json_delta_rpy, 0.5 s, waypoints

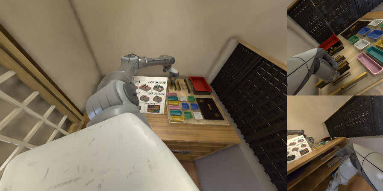R 139 -165 56, 0 85 -52, 99 8 14, 104, tips 9 -10 133, 25 112 135, 6 113 135, -11 113 131. L 647 602 95, 1 0 -100, -88 47 -1, 0, tips 17 -42 134, 26 -58 135, 7 -57 135, -11 -46 60. Base. Head 64 48. Camera 87 73 695, 29 60 -75, 90 -43 0

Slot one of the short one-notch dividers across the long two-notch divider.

{"right": {"position": {"x": -1.0, "y": 0.2, "z": 0.2}, "thumb": {"thumb_x": 0.0, "thumb_y": 0.1, "thumb_z": 0.0}, "index": {"index_x": 0.1, "index_y": -0.1, "index_z": 0.0}, "middle": {"middle_x": 0.1, "middle_y": 0.0, "middle_z": 0.0}, "ring": {"ring_x": 0.0, "ring_y": -0.1, "ring_z": 0.0}}, "left": {"position": {"x": -94.5, "y": 37.2, "z": 11.5}, "rotation": {"roll": -1.2, "pitch": -1.3, "yaw": 0.2}, "thumb": {"thumb_x": -4.0, "thumb_y": -18.0, "thumb_z": -7.0}, "index": {"index_x": -2.3, "index_y": 9.7, "index_z": -4.0}, "middle": {"middle_x": -0.8, "middle_y": 8.3, "middle_z": -4.6}, "ring": {"ring_x": 0.0, "ring_y": 0.4, "ring_z": 0.1}}}
